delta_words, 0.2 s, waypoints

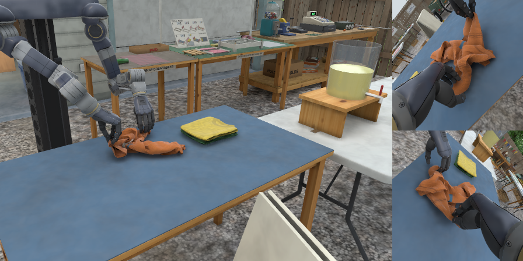R -306 556 1151, 0 100 0, 88 0 47, 0, tips 15 40 125, 22 52 126, 3 49 125, -12 47 122, -28 49 109. L -229 609 1380, 0 100 0, -39 0 92, 37, tips 15 -21 124, 21 -73 125, 4 -73 125, -12 -74 122, -27 -76 110. Base. Camera 639, 1 41 91, 100 -3 0

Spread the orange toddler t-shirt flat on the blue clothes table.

R right 0t506543474i496473486m502489494r500501500l500500500 L down 13 tipaway 0 close 1t500500500i500500500m500500500r500500500l500500500
